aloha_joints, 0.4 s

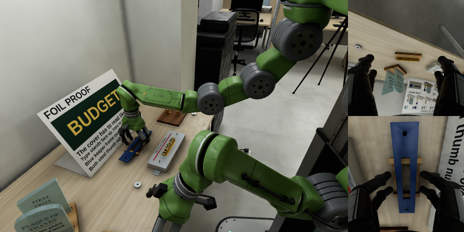R joints 1 31 20 49 136 125 155, 628 -204 848, 0 0 -100, 94 -33 0, 59, tips 19 -37 147, 18 38 146, -18 38 147, -18 -38 147. L joints 4 -41 75 92 138 122 48, 481 227 986, 47 3 -88, -7 100 0, 126, tips 18 74 147, 18 -74 147, -18 -74 147, -18 74 147. Torso joints 717. Base. Camera 415 487 1478, 5 -82 -57, -100 -6 -1
[0.077, -0.713, 1.312, 1.607, 2.413, 2.125, 0.833, 1.00, 0.018, 0.074, 0.147, 0.018, -0.074, 0.147, -0.018, -0.074, 0.147, -0.018, 0.074, 0.147, 0.013, 0.541, 0.352, 0.858, 2.376, 2.183, 2.699, 0.47, 0.019, -0.037, 0.147, 0.018, 0.038, 0.146, -0.018, 0.038, 0.147, -0.018, -0.038, 0.147, 0.717, 0.000, 0.000, 0.000]

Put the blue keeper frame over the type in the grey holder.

[0.077, -0.713, 1.312, 1.607, 2.413, 2.125, 0.833, 1.00, 0.018, 0.074, 0.147, 0.018, -0.074, 0.147, -0.018, -0.074, 0.147, -0.018, 0.074, 0.147, 0.013, 0.541, 0.352, 0.858, 2.376, 2.183, 2.699, 0.38, 0.019, -0.031, 0.147, 0.018, 0.033, 0.146, -0.018, 0.033, 0.147, -0.018, -0.033, 0.147, 0.717, 0.000, 0.000, 0.000]
